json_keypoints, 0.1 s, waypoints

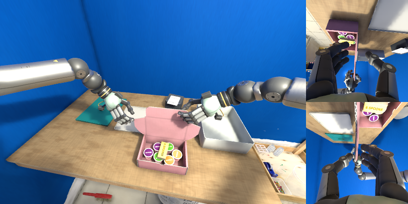R 570 -50 261, 5 82 -57, -99 -1 -11, 20, tips 0 -20 144, 23 18 146, 0 18 146, -23 18 146. L 571 204 201, 1 -61 -79, 100 1 0, 42, tips 0 31 145, 23 -28 146, 0 -29 147, -23 -28 147. Base. Camera 143 15 615, 80 13 -59, 17 -99 0
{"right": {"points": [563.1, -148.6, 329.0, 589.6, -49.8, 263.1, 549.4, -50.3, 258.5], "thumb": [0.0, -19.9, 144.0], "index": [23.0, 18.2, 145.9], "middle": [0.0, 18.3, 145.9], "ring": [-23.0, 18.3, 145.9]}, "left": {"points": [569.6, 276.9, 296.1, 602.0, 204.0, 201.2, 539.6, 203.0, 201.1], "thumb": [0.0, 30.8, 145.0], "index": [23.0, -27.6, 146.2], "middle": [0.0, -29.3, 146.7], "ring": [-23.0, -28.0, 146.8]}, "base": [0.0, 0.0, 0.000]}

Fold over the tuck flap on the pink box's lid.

{"right": {"points": [537.5, -144.7, 318.4, 579.5, -45.7, 262.4, 547.8, -45.9, 248.8], "thumb": [0.0, -15.5, 143.5], "index": [23.0, 15.3, 146.7], "middle": [0.0, 15.3, 146.7], "ring": [-23.0, 15.3, 146.7]}, "left": {"points": [569.5, 275.9, 296.7, 601.4, 203.7, 201.2, 539.4, 202.7, 201.3], "thumb": [0.0, 30.3, 144.9], "index": [23.0, -28.4, 146.3], "middle": [0.0, -29.2, 146.6], "ring": [-23.0, -28.7, 147.0]}, "base": [0.2, -0.1, 0.000]}
